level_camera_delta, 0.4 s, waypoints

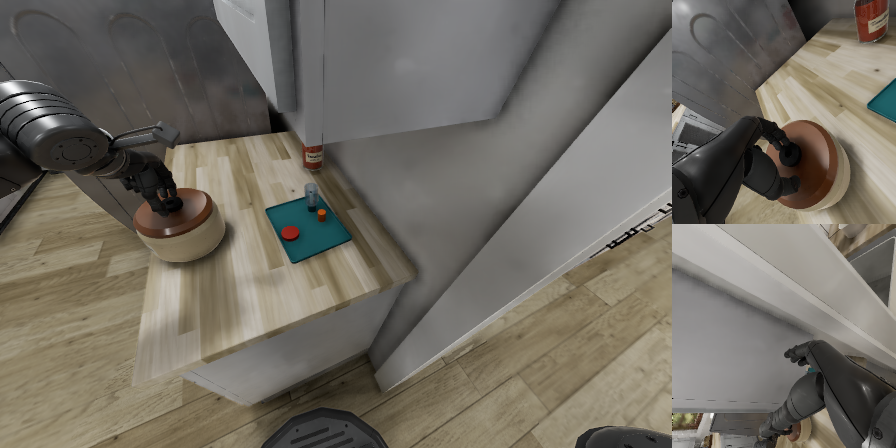R 143 -80 110, -80 2 61, 57 37 73, 96, tips 15 -12 123, 21 106 124, 4 106 125, -13 107 122, -28 104 102. L -335 319 356, 0 100 0, 34 0 -94, 48, tips 16 -15 125, 24 -77 125, 6 -79 126, -10 -40 62, -21 -39 56. Base. Camera 461, 4 72 69, 100 -6 0

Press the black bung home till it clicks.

R500500500 L502500492500499500501t500500500i500500500m500501500r500500504l501501503 B500500500
